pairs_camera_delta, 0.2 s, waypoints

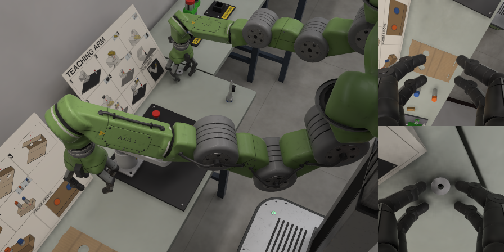R -29 -214 1597, 0 60 80, 84 -43 32, 41, tips 18 -28 146, 18 29 147, -18 29 146, -18 -28 146. L -233 137 969, 0 61 80, 99 11 -8, 43, tips 18 29 146, 18 -30 147, -18 -30 147, -18 30 147. Base. Camera 1155, 0 -61 -80

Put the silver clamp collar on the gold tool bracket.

R: position x=+1 y=+2 z=+2 rotation rx=+0.0 ry=+0.1 rz=-0.1 grip=-12 thumb thumb_x=+0 thumb_y=+8 thumb_z=+0 index index_x=+0 index_y=-9 index_z=+0 middle middle_x=+0 middle_y=-8 middle_z=+0 ring ring_x=+0 ring_y=+8 ring_z=+0 | L: position x=-1 y=+0 z=+0 grip=+1 index index_x=+0 index_y=-1 index_z=-1 middle middle_x=+0 middle_y=-1 middle_z=-1 ring ring_x=+0 ring_y=+0 ring_z=+0 | base forward=+0 left=+0 turn_left=+0.0
